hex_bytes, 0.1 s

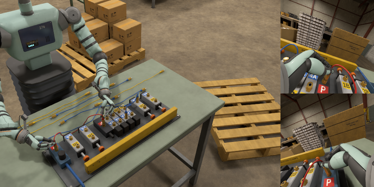R -376 930 786, 83 41 37, 41 -1 -91, 0, tips 14 32 106, 15 43 106, 5 38 53. L -166 921 956, -35 42 -83, -92 0 39, 0, tips 14 -32 105, 14 -46 106, 6 -37 62. Base. Camera 1036, 1 63 78, 100 -2 0

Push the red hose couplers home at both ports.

8017FD7FD800800800FFF8008008008008008008008008007BD80180E800800800FFF8047AD7DD80C8547DB8008007E5800800800
